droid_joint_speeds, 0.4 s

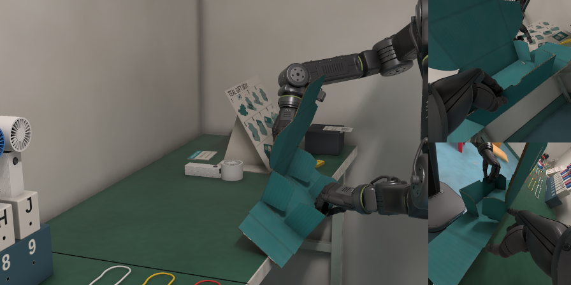R joints 46 48 -63 93 85 -68 -58, 462 -187 905, 0 -16 -99, -4 99 -16, 44, tips 19 18 105, 22 120 82, 4 30 61, -8 28 56, -17 28 52. L joints -7 35 -64 107 -78 -41 111, 321 26 830, 50 -37 -78, -80 16 -58, 0, tips 14 -32 103, 17 -41 104, 4 -40 104, -10 -38 102, -24 -40 92. Torso joints 830. Base. Camera -2 1522 1369, 36 -90 -24, -93 -37 -1

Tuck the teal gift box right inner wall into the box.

[-0.05, 0.08, 0.02, 0.05, 0.02, 0.02, -0.04, 0.44, 0.000, 0.000, 0.000, 0.001, 0.005, -0.007, 0.000, 0.000, 0.000, 0.000, 0.000, 0.000, 0.000, 0.000, 0.000, 0.00, 0.00, 0.00, 0.00, 0.00, 0.00, 0.00, 1.00, 0.000, 0.000, 0.000, 0.000, 0.000, 0.000, 0.000, 0.000, 0.000, 0.000, 0.000, 0.000, 0.000, 0.000, 0.000, 0.000, 0.000, 0.000, 0.000]
